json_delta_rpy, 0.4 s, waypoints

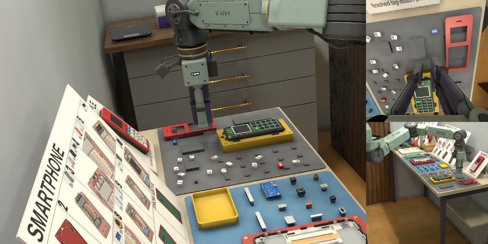R 779 -82 824, 0 0 -100, -5 -100 0, 16. Base. Camera 801 934 1259, 2 -92 -39, -99 4 -14

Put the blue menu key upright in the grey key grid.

{"arm": {"position": {"x": 35.1, "y": -9.2, "z": -0.1}, "rotation": {"roll": -0.3, "pitch": 0.0, "yaw": 50.0}}, "base": {"forward": -0.1, "left": 0.0, "turn_left": 0.0}}
